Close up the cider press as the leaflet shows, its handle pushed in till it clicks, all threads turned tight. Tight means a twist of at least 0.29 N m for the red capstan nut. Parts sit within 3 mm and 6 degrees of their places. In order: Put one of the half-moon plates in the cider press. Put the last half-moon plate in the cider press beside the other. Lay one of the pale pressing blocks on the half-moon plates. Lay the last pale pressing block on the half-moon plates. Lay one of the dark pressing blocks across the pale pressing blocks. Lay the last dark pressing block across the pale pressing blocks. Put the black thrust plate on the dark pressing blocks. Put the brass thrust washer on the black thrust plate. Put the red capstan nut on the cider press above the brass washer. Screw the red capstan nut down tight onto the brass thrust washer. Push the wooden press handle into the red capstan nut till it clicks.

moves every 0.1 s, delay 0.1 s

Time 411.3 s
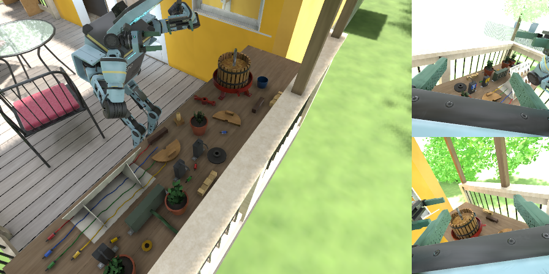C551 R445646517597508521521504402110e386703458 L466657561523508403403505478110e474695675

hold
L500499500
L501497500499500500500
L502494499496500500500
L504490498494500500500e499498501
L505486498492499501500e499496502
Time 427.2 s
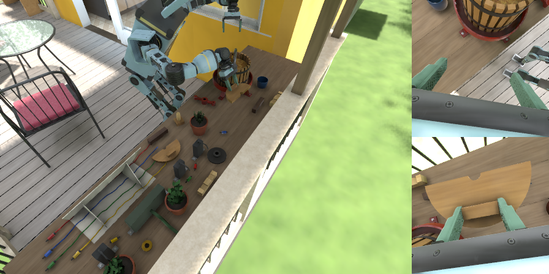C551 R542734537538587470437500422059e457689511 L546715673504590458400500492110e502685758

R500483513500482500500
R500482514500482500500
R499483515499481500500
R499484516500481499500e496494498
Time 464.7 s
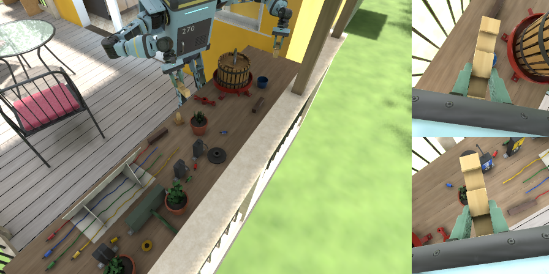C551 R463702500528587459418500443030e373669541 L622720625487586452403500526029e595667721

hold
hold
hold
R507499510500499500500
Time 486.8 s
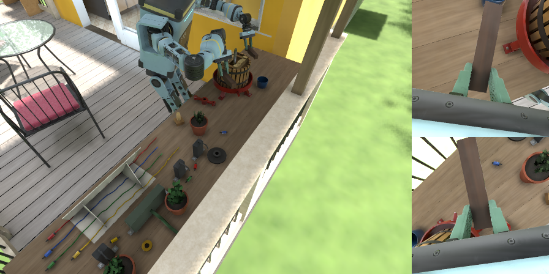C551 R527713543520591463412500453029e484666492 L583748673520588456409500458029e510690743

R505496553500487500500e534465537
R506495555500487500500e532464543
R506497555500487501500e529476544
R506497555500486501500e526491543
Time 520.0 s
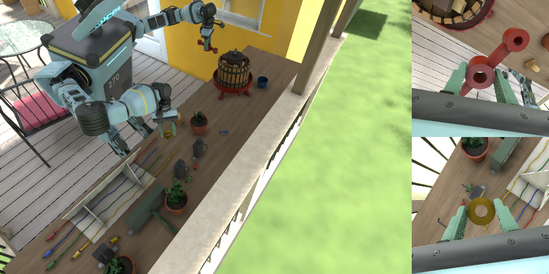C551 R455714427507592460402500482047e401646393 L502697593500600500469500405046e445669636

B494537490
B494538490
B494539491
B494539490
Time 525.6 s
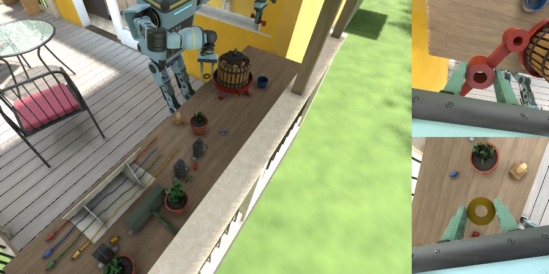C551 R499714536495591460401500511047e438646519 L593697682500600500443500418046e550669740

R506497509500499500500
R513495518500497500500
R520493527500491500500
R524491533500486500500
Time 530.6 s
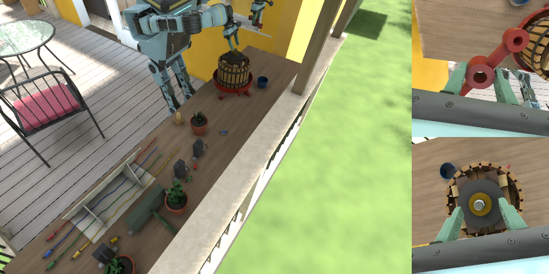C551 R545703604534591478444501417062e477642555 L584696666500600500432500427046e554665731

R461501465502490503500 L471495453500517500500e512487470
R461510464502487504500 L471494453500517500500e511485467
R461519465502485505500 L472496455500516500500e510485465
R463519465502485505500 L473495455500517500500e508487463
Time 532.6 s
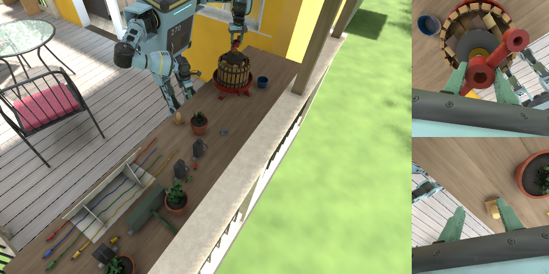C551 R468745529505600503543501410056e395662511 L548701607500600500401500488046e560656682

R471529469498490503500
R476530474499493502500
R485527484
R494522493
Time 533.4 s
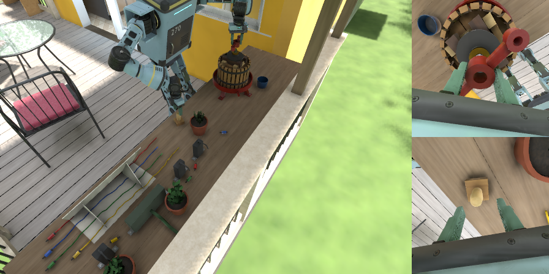C551 R453764513500600501557501418056e389667512 L548701607500600500401500488046e560657682

hold
R499511504 L501505500
R498523507 L501511499
R498531506e513509498 L501511500
R500530502e515509498 L500506500
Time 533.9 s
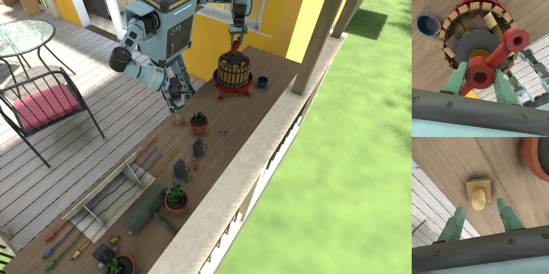C551 R453770515499600500557501418056e392670512 L548704606500600500401500488046e560659682

R500524501e512508499 L500504500
R500516501500500499500 L500503500
R500508500 L499502500
L499501500500502500500
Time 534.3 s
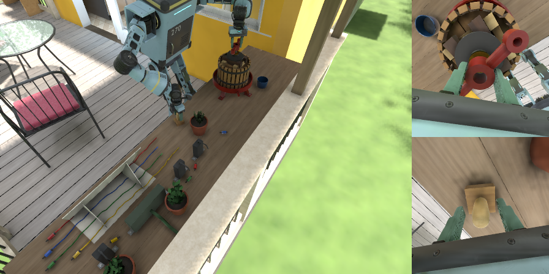C551 R453780515500600500557500418056e396673512 L548706607500600500401500488046e560659682

L499501500500511500500
L499501500500523500500
L499502500500536500500
L500502500500545501500
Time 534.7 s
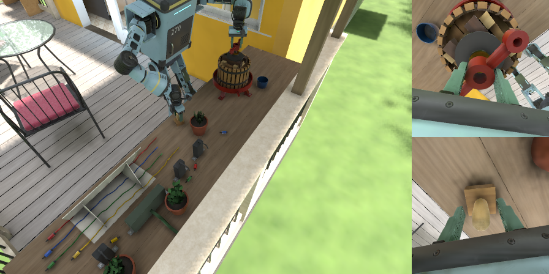C551 R453780515500600500557500418056e396673512 L548706607501600500401501513046e560660682

L500502500500550501500
L500502500500552501500
L501502500500552501500e500500501
L501502499500552501500
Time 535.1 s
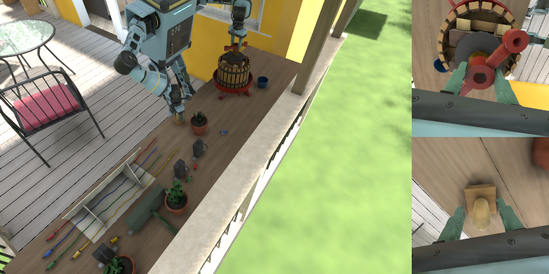C551 R452780515500600500557500418056e396673512 L548707607501600500430500571046e560661682

L502502499500552501500
L502502498500552501500
L502502498500548501500
R501500499500500500460 L502503498500540500516
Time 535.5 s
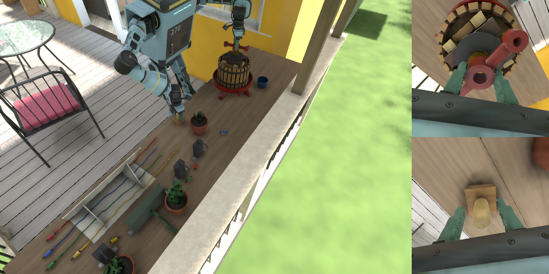C551 R452780515500600500557500418056e396673512 L547707607500600500501500600046e560661682

R501500499500500500460 L502503497500524500500
R500500499500500500460
R500500499500500500462 L502503496500501500500
hold
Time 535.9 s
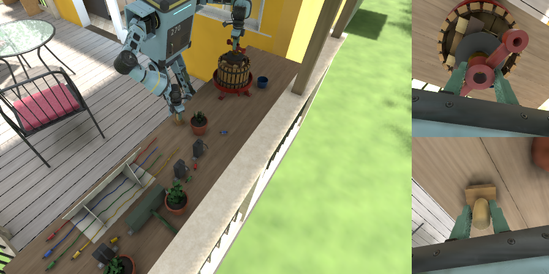C551 R452780515500600500557500418027e396673512 L547707607500600500539500592046e560661682

R501501499
hold
hold
hold
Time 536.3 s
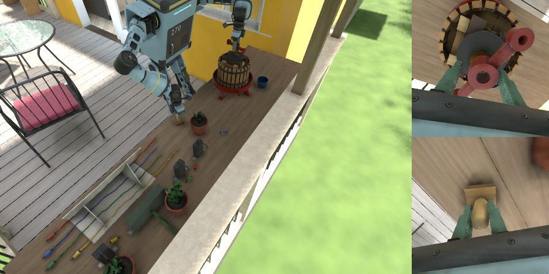C551 R452780515500600500557500418026e396673512 L548708606500600500539500592062e560662682

hold
hold
L500494500
L500488501
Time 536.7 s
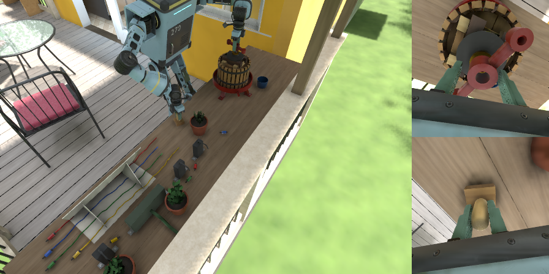C551 R452780515500600500557500418026e396673512 L548708606500600500539500592062e560662682

L500485500
L501485501500500500460
L508489510500500500460e502492511
L517495519500500500460e503495522
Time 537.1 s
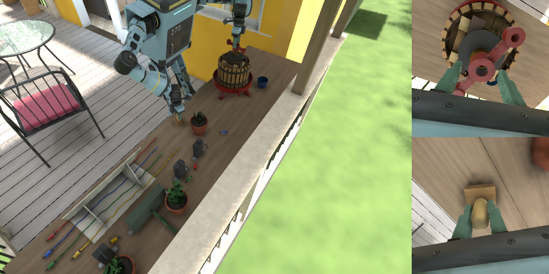C551 R453780515500600500557500418026e396673512 L548701607500600500539500592049e561658684

L525500525500500500460
L530502525500500500472
L530508510
L526512491
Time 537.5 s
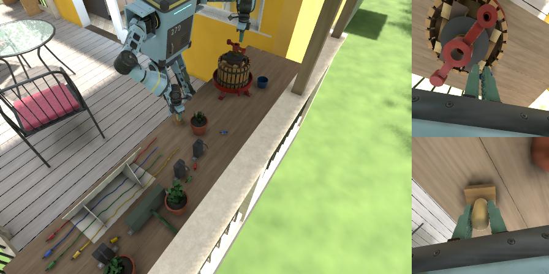C551 R453780515500600500557500418026e396673512 L558701617500600500539500592000e561658692

L516515472500500500500
L508514461
L498509461
L490503465
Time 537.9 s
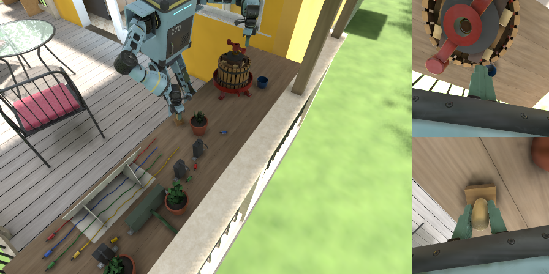C551 R453780515500600500557500418026e396673512 L566707607499600500539500592000e560661683

L484501470
L479500475
L470501478
L462500483500499500500
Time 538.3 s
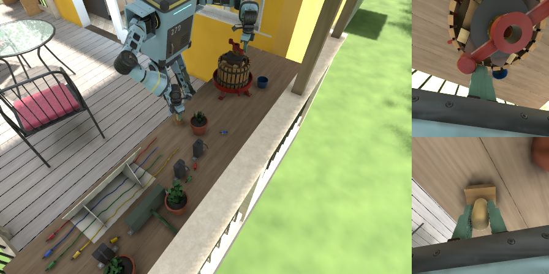C551 R453780515500600500557500418026e396673512 L560707594500600500539500592000e557661670

L455500494500495500500
L452500507500490500500
L456501523500488500500
L464501535500488500500
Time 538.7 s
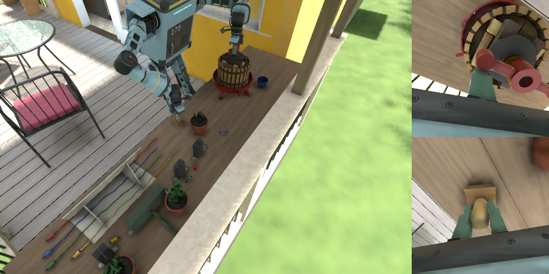C551 R453780515500600500557500418026e396673512 L541708591500600500532500595000e556661666

L477501544500488500500e511499533
L492501549500488501500
L509500550500488501500
L523501546501488501500
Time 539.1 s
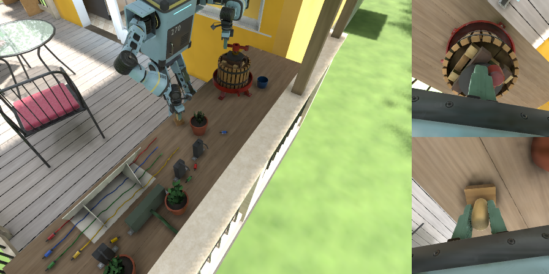C551 R453780515500600500557500418026e396673512 L530708609500600499514501599000e560661680

L535501535501488500500
L544500522500488500500
L550500507500488500500
L550501492501488500500
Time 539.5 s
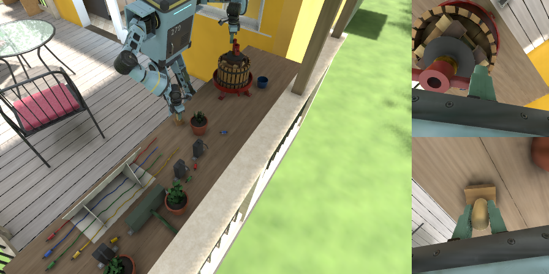C551 R452780515500600500557500418026e396673512 L547708625500600499493501600000e562663701

L544501476501488500500
L536501463500488500500
L521500454500488500500e497495456
L506500449500488499500
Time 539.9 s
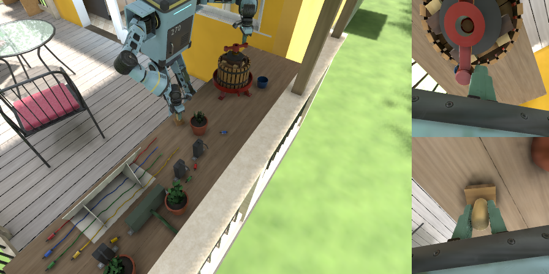C551 R452780515500600500557500418026e396673512 L564709616499600500477500597000e561663692

L490500450500488499500
L476500455499488499500
L463501465499488499500
L454501478500488499500
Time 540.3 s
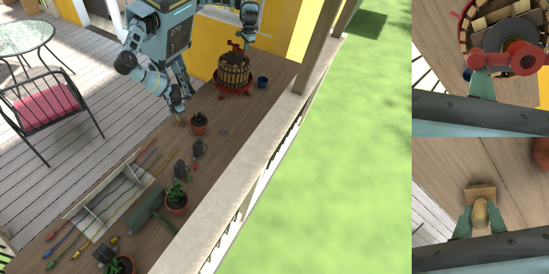C551 R453780515500600500557500418026e396673512 L561709595500600500460500592000e558661672

L450501495500489500500
L451500510500489500500
L458501525500488500500
L467501537500488500500
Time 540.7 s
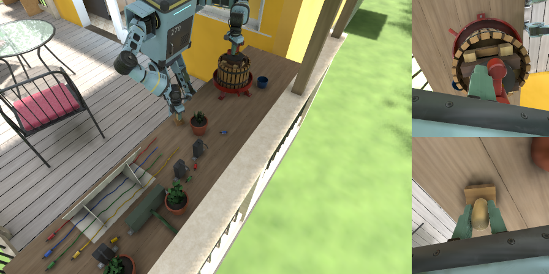C551 R453780515500600500557500418026e396673512 L540709592501600500444500583000e556662666

L481501547500488501500
L495500551500488501500
L511501549500487500500
L526501543501487500500
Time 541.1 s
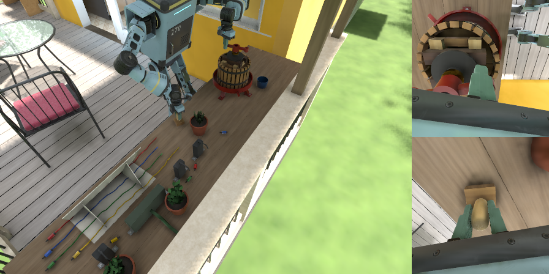C551 R453780515500600500557500418026e396673512 L530709610500600499430501572000e560663681

L539501532501488501500
L546500520501489501500e500497533
L550500504501488500500e500496514
L549500487500488500500e500498495
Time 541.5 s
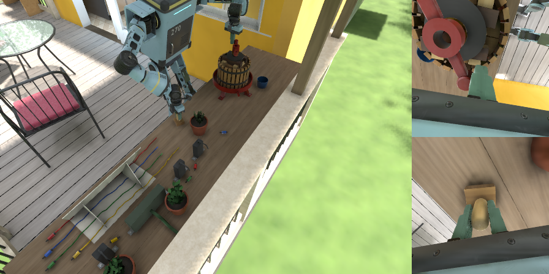C551 R453780515500600500557500418026e396673512 L545710625500600500418500557000e562663700

L542502472500488500500e500500477
L533500460500488499500
L518501453500488499500
L503500450500488499500
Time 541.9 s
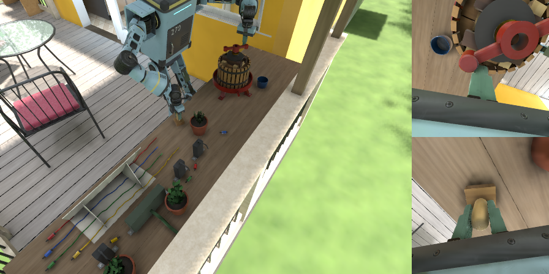C551 R452780515500600500557500418026e396673512 L564710615499600500409499541000e561663691

L486500451500488499500
L472500457499488499500
L460501469499488499500
L452501481500488500500
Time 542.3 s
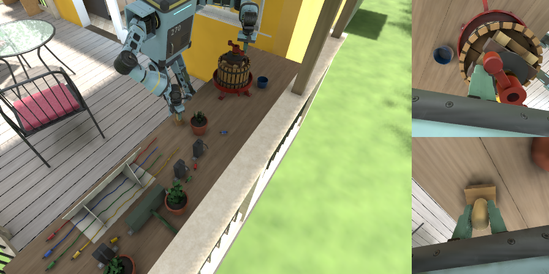C551 R452780515500600500557500418026e396673512 L558710593500600500402500521000e557662668

L450501498500489500500
L452500514500489500500
L460500529500488500500
L469501540500488500500
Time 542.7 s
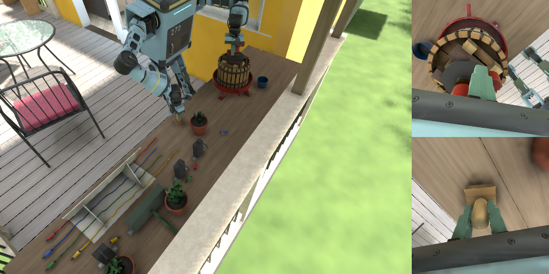C551 R452780515500600500557500418026e396673512 L536710594501600500400501504000e557664669

L484501547
L499501551
L516501548501499501500
L529501542e506498550
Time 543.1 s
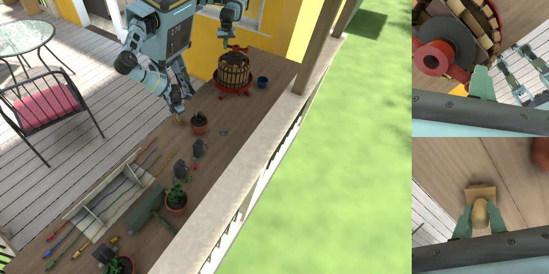C551 R452780515500600500557500418026e396673512 L531710611501600499400501496000e560665682

L540501529
L544500517
L530500508500500500500
L511500502
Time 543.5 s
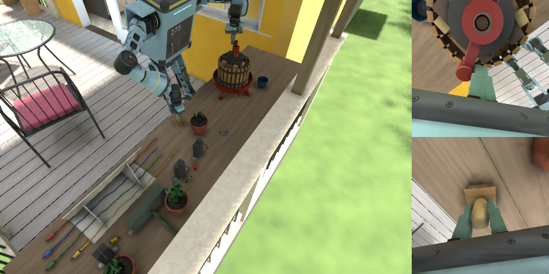C551 R452780515500600500557500418026e396673512 L546711625500600500400500495000e562664700

hold
hold
L500500500
hold
